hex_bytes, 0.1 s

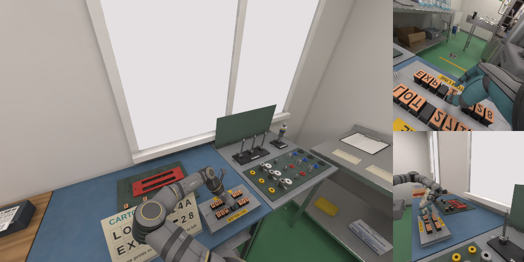R 180 677 421, 39 89 23, 48 2 -87, 13, tips 12 21 104, 13 57 105, 5 37 54. Base. Head -26 31. Camera 741, 0 52 85, 100 0 0

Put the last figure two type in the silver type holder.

7B172B7B47ED79181FCE1800800800800800800800800827800800800800800
